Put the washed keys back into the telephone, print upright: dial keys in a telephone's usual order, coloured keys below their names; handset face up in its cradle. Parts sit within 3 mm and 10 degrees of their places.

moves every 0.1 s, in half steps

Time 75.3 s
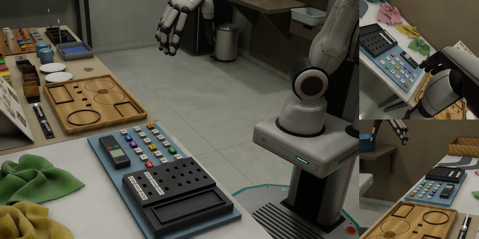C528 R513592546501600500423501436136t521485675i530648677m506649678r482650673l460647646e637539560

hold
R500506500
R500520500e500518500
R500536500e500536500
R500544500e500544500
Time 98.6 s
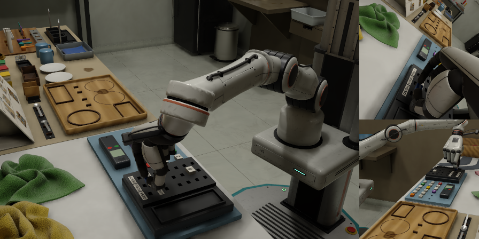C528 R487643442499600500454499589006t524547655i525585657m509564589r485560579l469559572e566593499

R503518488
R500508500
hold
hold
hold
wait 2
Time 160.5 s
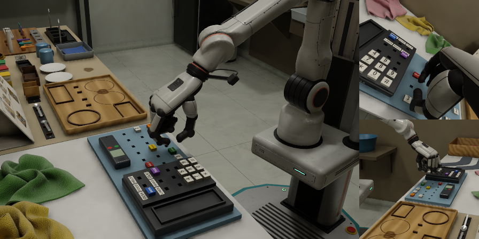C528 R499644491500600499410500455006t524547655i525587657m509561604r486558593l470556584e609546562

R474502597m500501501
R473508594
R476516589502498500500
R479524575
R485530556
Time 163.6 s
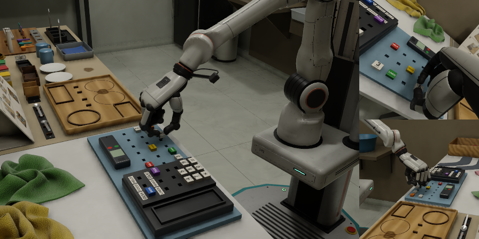C528 R491653516500600500411500454001t525549655i526582657m509561596r486557586l470557577e608546562

R507434467m500500496r500501496l500501497
R516440440
R520456420m500501496r499501496l500501497
R523474407
R524486403500502500500
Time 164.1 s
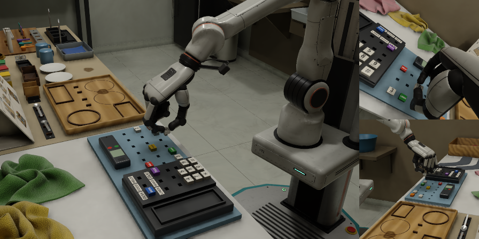C528 R496641497500600501411500454002t525549655i526582657m509562591r486558581l469558573e611546563

R524496401i501494498m500502498r500502498l500501499
R524498403498502500500
R522502411
R520502420
R516508436
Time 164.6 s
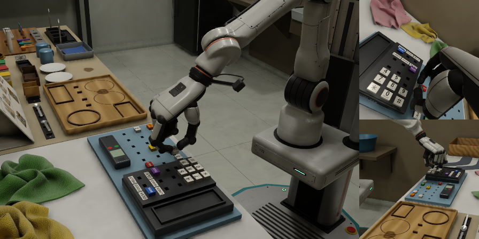C528 R501641472499600501410500456003t525549655i526582657m509564589r486560579l469559572e604547557

R512516456498502500500
R508518475
R504516491
R502508498
hold
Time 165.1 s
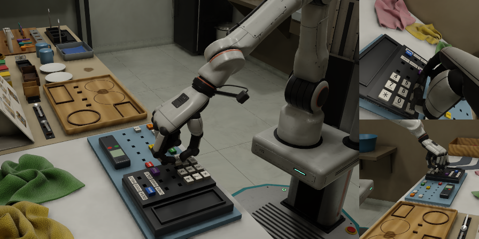C528 R503645467500600501410500457003t525549655i526582657m509564589r486560579l469559572e601547554

R500500502498500500500
hold
hold
R502498502
R502502502500502500500
R502506502500504500500
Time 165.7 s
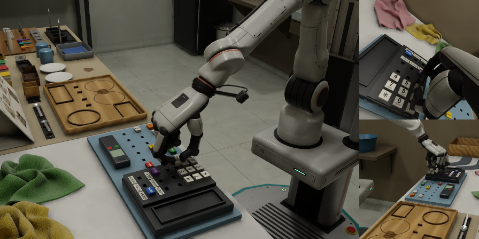C528 R503645467500600500410500457003t525549655i526582657m509564589r486560579l469559572e601547554

R502508502
R500506502
R500506502
R500508502
hold
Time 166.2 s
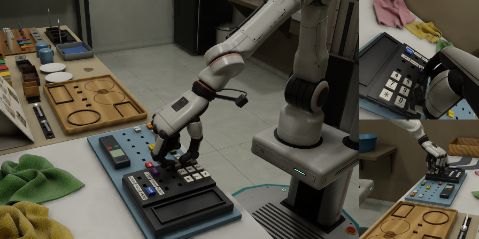C528 R503648467500600500409500458003t525549655i526582657m509564589r486560579l469559572e601547553

hold
hold
Rt500505498i500495498r500501500
R502496502t500502499i500498499
R502494502t500499500i500501500r500499500
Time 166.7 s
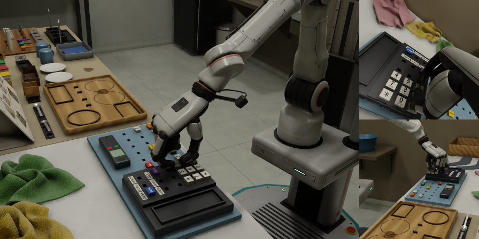C528 R503648467500600500409500458003t524549655i525582657m509564589r486561580l469559572e601547553

R500492502t500498500i500502500r500499500
R498486510t500497500i500503500
R495478521i500504500m500499505r500499502l501498503
R489482551t500499500m500498510r500499505l500499505
R480490580500498500500m500497511r500499505l501497508
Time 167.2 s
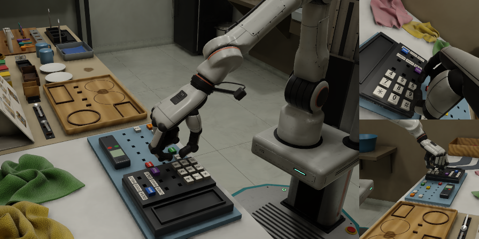C528 R501644473500600500409500458007t524546655i526586657m509563594r486559582l469558575e603547556

R476496597m500499510r500499509l501498507
R475498601l500500504
R474498605502498500500i499500499m499501504r500499506l500500502
R474498605l500500503
R474500605m500500502r499500503l501499503
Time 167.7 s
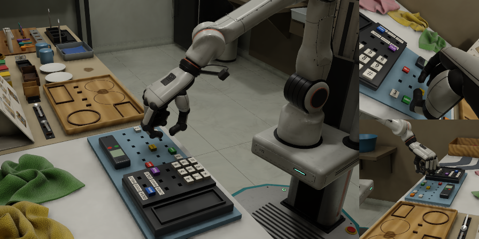C528 R495644497500600499410499456007t524546655i525587657m509562604r486557591l469557582e610546562

R475506603502498500500m500500501
R477514593
R480524582
R485534564
R490536543502498500500
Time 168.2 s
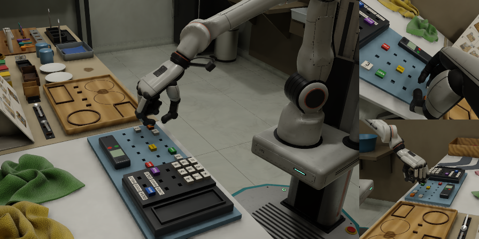C528 R488649524500600499411499455007t524546655i525587657m509562605r486557594l470556584e609546563

R495530521
R498524508
hold
R502502500
hold
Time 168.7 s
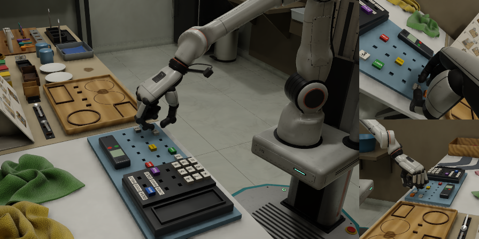C528 R487654526500600500411500455007t524546655i525587657m509562605r486557594l470556584e607546562

hold
R494506499500498500500
R491512496
R495514497500498500500
R500510500
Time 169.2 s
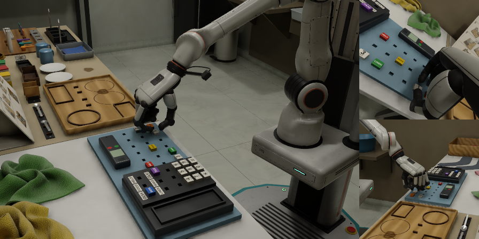C528 R486657526500600500412500453007t524546655i525587657m509562605r486557594l470556584e604546562

R502506500
R500504500
hold
hold
Rt500503500i500497500
Rt500505500i500495500
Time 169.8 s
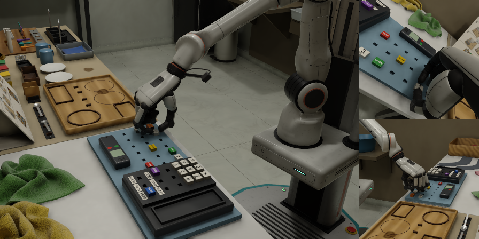C528 R486658526500600500412500453006t524547655i525587657m509562605r486557594l470556584e604546562

Ri501495500
Rt500504500i501495500
Rt500498500i500498500
Rt500501498i500498498r500500499
Rt501504497i501496497m500500496r500500496l501500497
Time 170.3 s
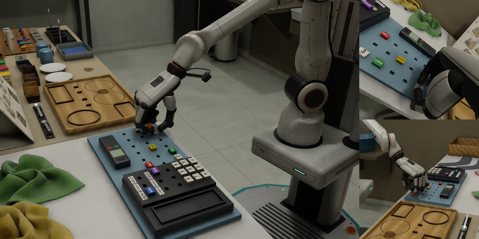C528 R486658526500600500412500453002t524549655i526582657m509562605r486557594l470556584e604546562

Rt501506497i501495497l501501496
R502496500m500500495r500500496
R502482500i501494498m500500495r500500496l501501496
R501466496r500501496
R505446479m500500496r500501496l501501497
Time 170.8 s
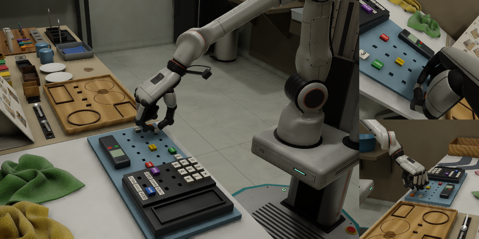C528 R486654526500600500412500453002t524549655i526582657m509562598r486557587l470557579e606546562

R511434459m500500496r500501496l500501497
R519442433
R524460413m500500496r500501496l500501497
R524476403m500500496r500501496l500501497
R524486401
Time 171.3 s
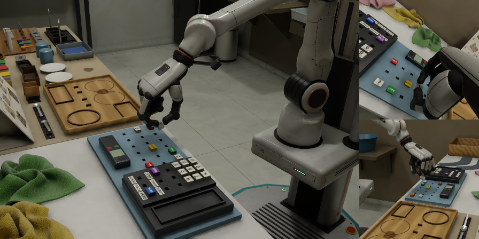C528 R491641507499600501411500454002t524549655i526582657m509562592r486559582l469559574e610546562

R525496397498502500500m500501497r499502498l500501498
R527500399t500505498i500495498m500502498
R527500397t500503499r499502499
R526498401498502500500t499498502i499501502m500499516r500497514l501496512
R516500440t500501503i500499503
